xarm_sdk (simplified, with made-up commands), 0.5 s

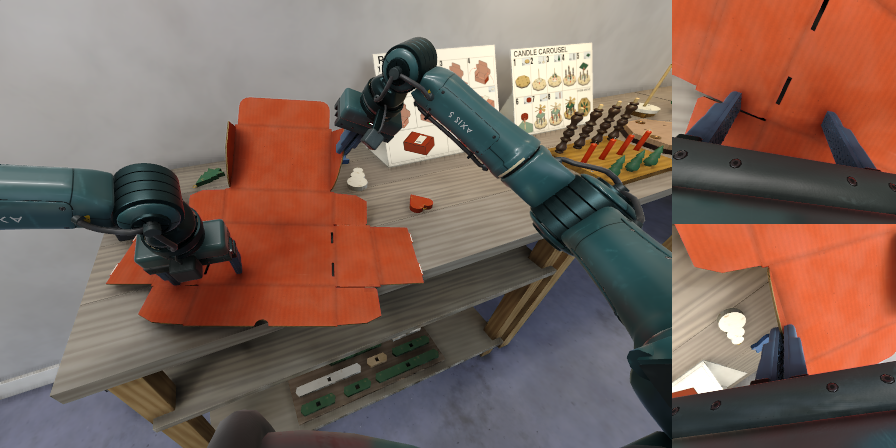R 633 -190 154, 53 29 -80, 5 92 38, 3. L 478 98 36, 34 -1 -94, -2 -100 0, 90. Base. Camera 111 -24 409, 74 -21 -64, -28 -96 0
right.set_servo_cartesian([633.0, -190.1, 153.8, 154.6, 28.2, 164.0])
right.set_gripper_position(25)
left.set_servo_cartesian([478.5, 97.6, 36.1, -179.9, -19.9, -1.3])
left.set_gripper_position(692)
base.move(0.0, 0.0, 0.0)

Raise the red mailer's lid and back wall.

right.set_servo_cartesian([684.3, -193.4, 70.8, 129.1, 4.7, 154.2])
right.set_gripper_position(57)
left.set_servo_cartesian([493.3, 157.8, 18.3, -180.0, -5.4, -1.2])
base.move(0.0, 0.1, 0.0)
